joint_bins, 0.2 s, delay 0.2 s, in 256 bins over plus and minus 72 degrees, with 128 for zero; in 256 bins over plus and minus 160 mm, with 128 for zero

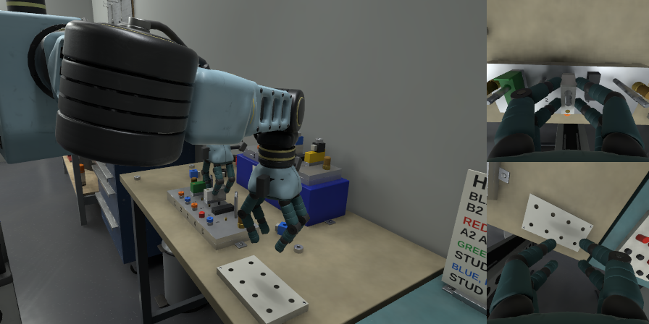R joints 93 108 -104 133 -99 82 -81, 297 -404 991, 0 0 -100, 28 -96 0, 32, tips 19 -24 131, 19 24 131, -19 24 131, -19 -24 131. L joints 84 3 -104 77 -92 75 -24, 447 -54 932, -1 0 -100, -16 -99 0, 16, tips 19 17 130, 19 -15 130, -19 -16 131, -19 16 131. Torso joints 781. Base. Camera -93 -752 1288, 64 71 -30, 74 -67 2

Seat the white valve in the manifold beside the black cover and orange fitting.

128 128 128 128 128 128 128 72 128 128 128 128 128 128 128 128 128 128 128 128 127 128 128 128 128 128 128 4 128 128 128 128 128 128 128 128 128 128 128 128 128 128 128 128
